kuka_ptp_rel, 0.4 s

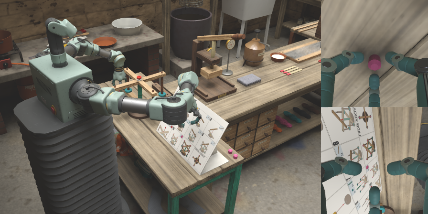R joints 104 67 -107 109 -118 102 56, 439 -387 991, -1 0 -100, -68 73 0, 42, tips 0 -29 133, 25 14 133, -25 15 133. L joints 79 40 -112 60 -102 71 -122, 573 379 784, 0 0 -100, -52 -86 0, 39, tips 0 28 147, 24 -14 146, -24 -14 146. Torso joints 399. Base. Camera -490 -1278 1959, 54 63 -56, 76 -65 -1

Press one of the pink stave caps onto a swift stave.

R: GRIP(42.2)
L: PTP_REL {A1 -0.33, A2 -0.19, A3 0.06, A4 -0.36, A5 0.09, A6 -0.24, A7 -0.06}
L: GRIP(37.8)
L: SET_thumb({thumb_x 0.0, thumb_y -2.6, thumb_z 0.0})
L: SET_index({index_x -1.7, index_y 1.0, index_z 0.0})
L: SET_middle({middle_x 1.6, middle_y 1.1, middle_z 0.0})
